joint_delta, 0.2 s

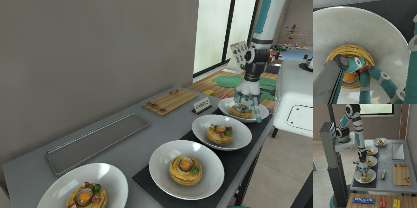R joints 52 34 141 2 5 -75, 245 -237 58, 0 0 -100, 94 34 0, 14, tips 0 -15 147, 109 -35 133, 9 12 147, -9 12 147, -105 -34 136. Torso joints 829. Base. Camera 201 557 456, 51 -73 -46, -83 -56 -3

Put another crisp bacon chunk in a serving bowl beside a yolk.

R499505498502497498486t500503498i500500500m499498499r501498499l496499497 B500500500
